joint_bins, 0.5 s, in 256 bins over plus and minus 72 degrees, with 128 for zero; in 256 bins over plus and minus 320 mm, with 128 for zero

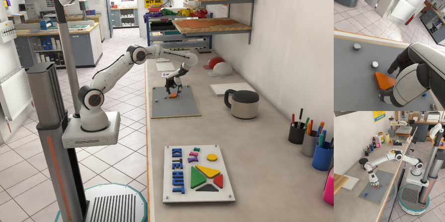R joints -29 52 57 2 104 -151, 561 415 43, 0 0 -100, -76 65 0, 32, tips 22 30 177, 22 105 178, 9 62 106, -14 57 94, -31 56 85. Torso joints 530. Base. Camera 378 -1397 764, 6 90 -43, 100 -9 -4

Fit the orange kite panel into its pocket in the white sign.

128 129 129 129 126 128 42 128 130 128 128 126 128 128 128 128 128 128 128 128 128 128 128 128 128 128
